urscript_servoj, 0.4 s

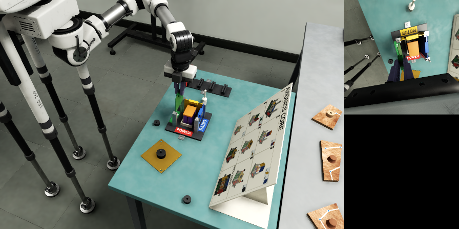R joints -70 106 86 119 74 87 -138, 651 66 166, -1 0 -100, 100 -2 -1, 11. Torso joints 623. Base. Camera 915 -693 884, -25 64 -73, 93 36 -1
servoj([-1.2232, 1.8460, 1.4948, 2.0715, 1.2862, 1.5134, -2.4021])
rq_move(230)
set_torso([0.623])
set_base([0.000, 0.000, 0.0000])

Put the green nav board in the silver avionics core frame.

servoj([-1.2224, 1.8408, 1.5055, 2.0761, 1.2968, 1.5055, -2.4051])
rq_move(255)
